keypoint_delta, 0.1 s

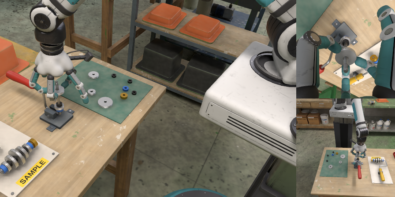R -211 588 678, 0 100 0, -57 0 -82, 37, tips 0 -26 132, 89 -29 145, 16 22 132, -15 21 132, -95 -31 143. Base. Camera 709, 8 65 76, 99 -12 0

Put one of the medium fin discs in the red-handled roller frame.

R501529500491501488508501512t500506498i500500500m497496498r502495497l495498496 B500500500
